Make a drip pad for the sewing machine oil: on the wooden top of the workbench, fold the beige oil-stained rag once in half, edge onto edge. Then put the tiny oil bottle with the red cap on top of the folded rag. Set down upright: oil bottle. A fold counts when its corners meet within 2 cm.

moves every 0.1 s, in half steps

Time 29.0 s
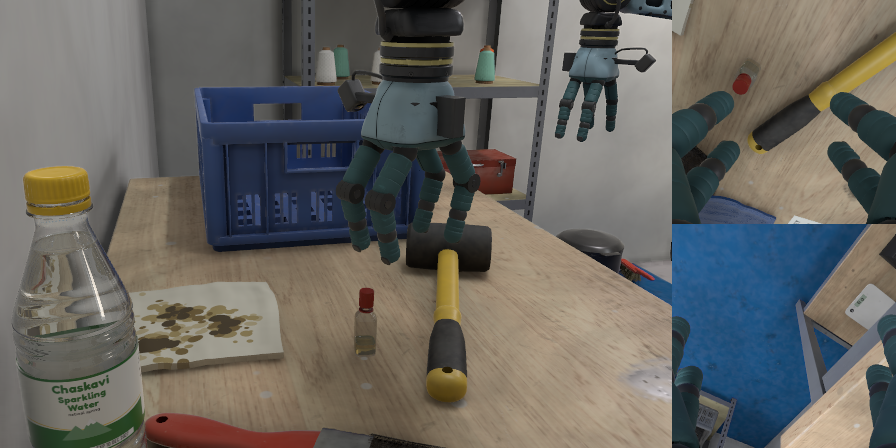C519 R614544512500600500433500426112t519434631i519566631m481566631r481434631e690500506 L522545376501600500578499563058t519536631i519461631m481461631r481539631e565487314

L445506519502524501500t500488500i500512500m500512500r500488500
L445506519502524501500t500489500i500512500m500512500r500488500
L445506519501522503500t500495500i500511500m500511500r500489500
L445506519501522503500t500497500i500506500m500506500r500494500
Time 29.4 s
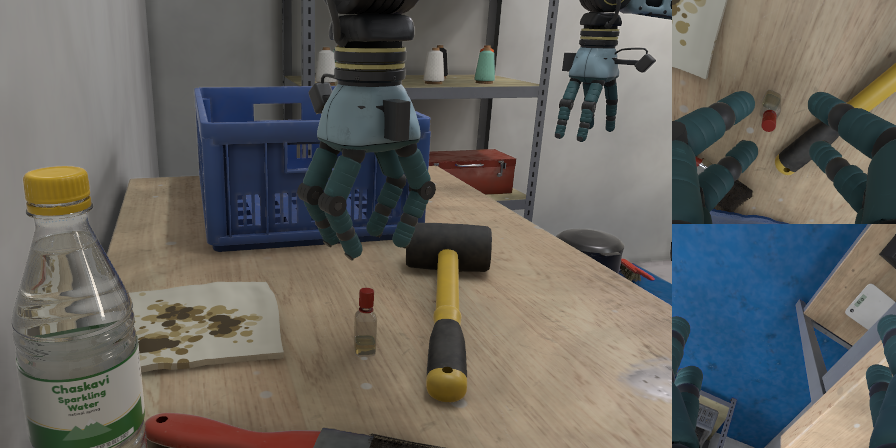C519 R614544512500600500433500426112t519434631i519566631m481566631r481434631e690500506 L511547380501600500586499551029t519522631i519476631m481476631r481524631e561484322

L445506519501522503500t500497499i500504499m500504499r500496499
L447506520500524500500t500491498i500511497m500511497r500489497
L447506520500524500500t500499500i500501500m500501500r500499500
L447506520500524500500
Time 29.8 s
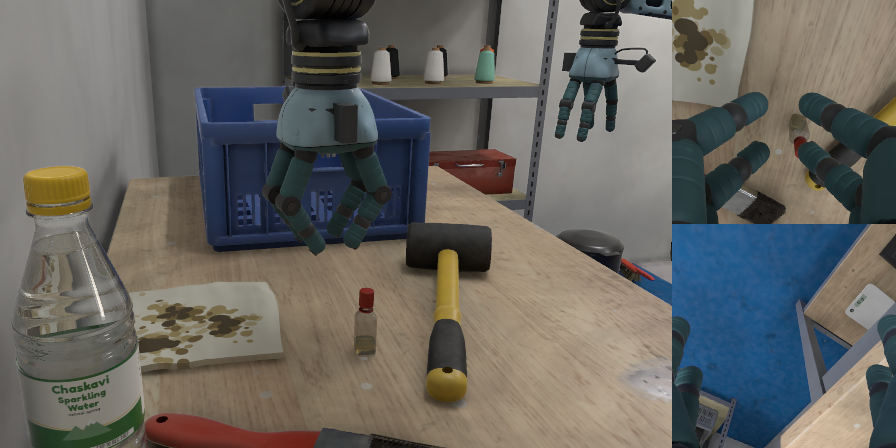C519 R614544512500600500433500426112t519434631i519566631m481566631r481434631e690500506 L502548383501600500592499539016t519516630i519484630m481484630r481516630e557484331

L447508520501522503500
L448512518501522503500
L453518516501522503500t500501500i500499500m500499500r500501500
L458524514501520503500
